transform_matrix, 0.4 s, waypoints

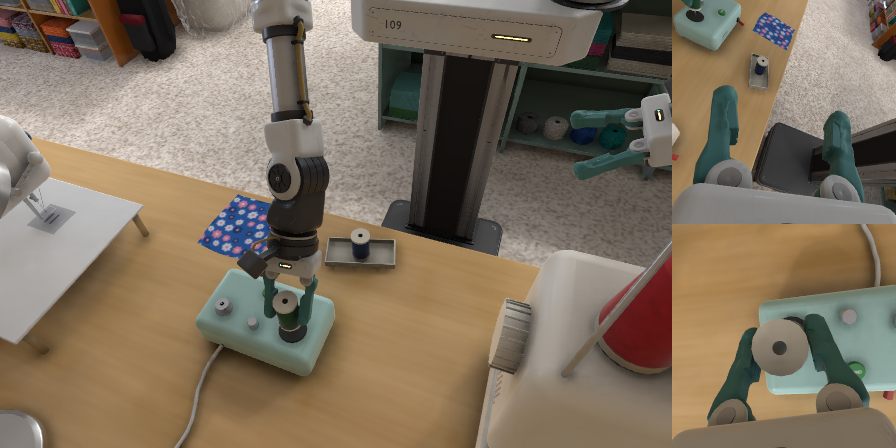R 645 -109 126, 55 6 -83, 12 -99 1, 32. L 386 207 300, 7 -91 -42, -98 -14 14, 72. Camera 895 105 665, -59 -29 -75, -38 92 -7
right matrix: 0.828 0.121 0.548 0.645 0.108 -0.993 0.056 -0.109 0.550 0.013 -0.835 0.126; gripper: 0.032
left matrix: 0.180 -0.981 0.068 0.386 -0.399 -0.136 -0.907 0.207 0.899 0.136 -0.416 0.300; gripper: 0.072

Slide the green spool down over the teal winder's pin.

right matrix: 0.826 0.120 0.550 0.645 0.108 -0.993 0.055 -0.109 0.553 0.014 -0.833 0.101; gripper: 0.023
left matrix: 0.179 -0.981 0.068 0.386 -0.400 -0.136 -0.907 0.206 0.899 0.135 -0.417 0.300
